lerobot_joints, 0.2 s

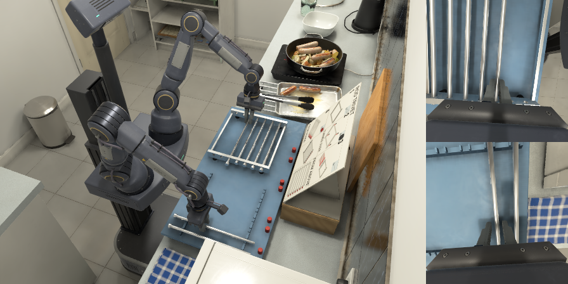R joints -19 21 -27 109 -14 48 2, 433 -263 84, 6 0 -100, 0 -100 0, 24. L joints 23 17 14 105 -14 58 -92, 416 275 98, -1 -21 -98, -100 1 0, 9. Torso joints 541. Base. Camera 744 -814 1164, -29 62 -73, 92 38 -5
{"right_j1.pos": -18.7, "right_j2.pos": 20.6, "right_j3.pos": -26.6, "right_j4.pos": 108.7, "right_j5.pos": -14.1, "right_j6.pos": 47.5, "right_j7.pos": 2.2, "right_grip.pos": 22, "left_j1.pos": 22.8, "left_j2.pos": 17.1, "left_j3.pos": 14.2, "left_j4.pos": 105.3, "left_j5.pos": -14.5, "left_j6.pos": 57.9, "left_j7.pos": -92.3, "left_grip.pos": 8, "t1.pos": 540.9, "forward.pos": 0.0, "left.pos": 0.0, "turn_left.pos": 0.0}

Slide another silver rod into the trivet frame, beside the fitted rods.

{"right_j1.pos": -20.0, "right_j2.pos": 21.3, "right_j3.pos": -28.5, "right_j4.pos": 108.9, "right_j5.pos": -12.9, "right_j6.pos": 46.7, "right_j7.pos": 1.1, "right_grip.pos": 0, "left_j1.pos": 23.5, "left_j2.pos": 17.1, "left_j3.pos": 14.1, "left_j4.pos": 105.0, "left_j5.pos": -14.2, "left_j6.pos": 58.1, "left_j7.pos": -93.3, "left_grip.pos": 0, "t1.pos": 541.0, "forward.pos": 0.0, "left.pos": -0.1, "turn_left.pos": 0.0}
